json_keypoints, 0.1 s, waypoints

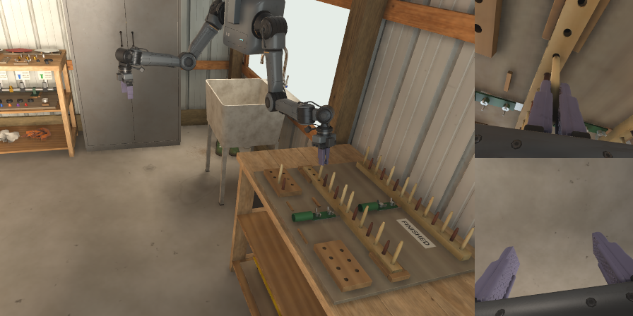R 595 -266 170, 0 0 -100, 0 100 0, 94. L 54 722 139, 2 26 -97, -100 6 0, 11. Base. Camera 1108 1557 870, -50 -70 -50, -84 54 9
{"right": {"points": [595.0, -266.0, 290.4, 595.0, -323.0, 170.4, 595.0, -209.0, 170.4]}, "left": {"points": [52.3, 691.5, 254.5, 38.8, 723.0, 138.5, 69.6, 721.2, 138.5]}, "base": [0.0, 0.0, 0.000]}

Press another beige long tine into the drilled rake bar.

{"right": {"points": [595.4, -265.8, 290.9, 595.3, -322.8, 170.9, 595.4, -208.8, 170.9]}, "left": {"points": [53.3, 691.5, 253.9, 45.5, 722.4, 137.8, 65.5, 721.2, 137.9]}, "base": [0.1, 0.2, 0.000]}
